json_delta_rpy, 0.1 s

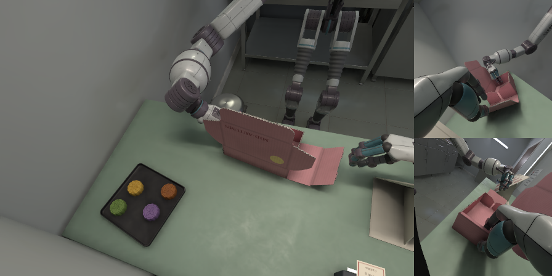R 795 -296 917, -1 10 -100, 5 99 10, 3, tips 23 46 152, 30 71 154, 6 69 153. L 829 103 990, 7 -61 -79, -10 78 -61, 14, tips 21 -40 154, 30 -75 154, 6 -75 155. Base. Camera 1261 -119 1654, -49 -29 -82, -32 94 -14

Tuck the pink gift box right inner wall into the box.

{"right": {"position": {"x": 0.0, "y": -0.1, "z": 1.6}, "rotation": {"roll": 0.0, "pitch": -0.1, "yaw": 0.2}, "grip": 0.00}, "left": {"position": {"x": -5.0, "y": -0.2, "z": 0.1}, "rotation": {"roll": -0.1, "pitch": -0.1, "yaw": 0.5}}}
